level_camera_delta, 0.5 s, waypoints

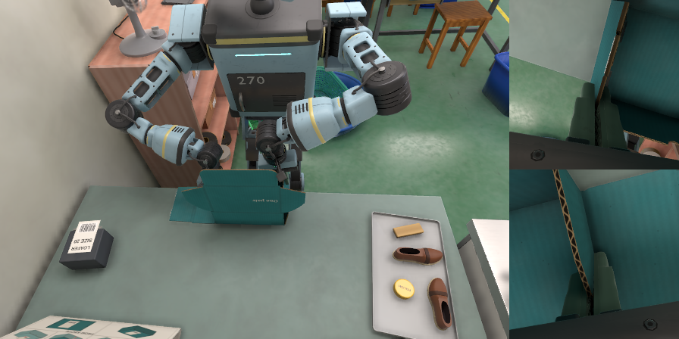R -219 922 560, -2 95 -33, -100 0 8, 3. L 24 790 556, 19 98 -2, -98 19 7, 2. Base. Camera 1280, -7 79 61, 100 9 0

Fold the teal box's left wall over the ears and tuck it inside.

R499508501500500500498 L493501500500499500498 B500500500
